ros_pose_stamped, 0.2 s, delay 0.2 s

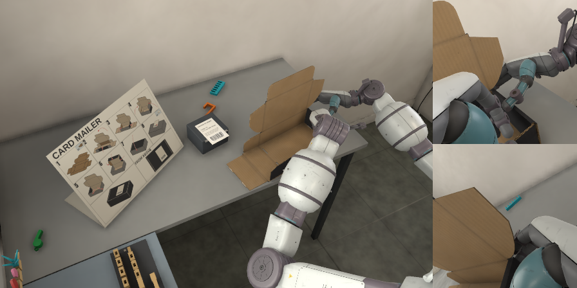R 895 -21 66, -33 89 -30, 94 31 -12, 89, tips 35 2 153, 30 112 155, 6 112 155. L 780 7 83, 8 -32 -94, -98 17 -14, 10, tips 27 -42 151, 30 -66 150, 6 -78 152. Base. Camera 91 745 1081, 61 -27 -75, -41 -91 0
right_pose: {position: {x: 0.8949, y: -0.0211, z: 0.0659}, orientation: {x: -0.501, y: -0.630, z: -0.306, w: 0.508}}
right_gripper: {position: 0.0894}
right_thumb: {thumb_x: 0.0350, thumb_y: 0.0024, thumb_z: 0.1529}
right_index: {index_x: 0.0301, index_y: 0.1122, index_z: 0.1547}
right_middle: {middle_x: 0.0059, middle_y: 0.1122, middle_z: 0.1547}
left_pose: {position: {x: 0.7798, y: 0.0072, z: 0.0832}, orientation: {x: 0.626, y: -0.762, z: 0.150, w: 0.073}}
left_gripper: {position: 0.0099}
left_thumb: {thumb_x: 0.0269, thumb_y: -0.0420, thumb_z: 0.1507}
left_index: {index_x: 0.0297, index_y: -0.0664, index_z: 0.1499}
left_middle: {middle_x: 0.0060, middle_y: -0.0782, middle_z: 0.1519}
base: {forward: 0.0000, left: 0.0000, turn_left: 0.000}

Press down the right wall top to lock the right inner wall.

right_pose: {position: {x: 0.8946, y: -0.0206, z: 0.0422}, orientation: {x: -0.489, y: -0.644, z: -0.321, w: 0.493}}
right_gripper: {position: 0.0895}
right_thumb: {thumb_x: -0.0059, thumb_y: 0.0024, thumb_z: 0.1478}
right_index: {index_x: 0.0300, index_y: 0.1118, index_z: 0.1547}
right_middle: {middle_x: 0.0060, middle_y: 0.1116, middle_z: 0.1544}
left_pose: {position: {x: 0.7856, y: 0.0091, z: 0.0561}, orientation: {x: 0.676, y: -0.674, z: 0.185, w: 0.234}}
left_gripper: {position: 0.0000}
left_thumb: {thumb_x: 0.0242, thumb_y: -0.0550, thumb_z: 0.1468}
left_index: {index_x: 0.0297, index_y: -0.0654, index_z: 0.1503}
left_middle: {middle_x: 0.0060, middle_y: -0.0759, middle_z: 0.1524}
base: {forward: 0.0001, left: 0.0001, turn_left: 0.000}
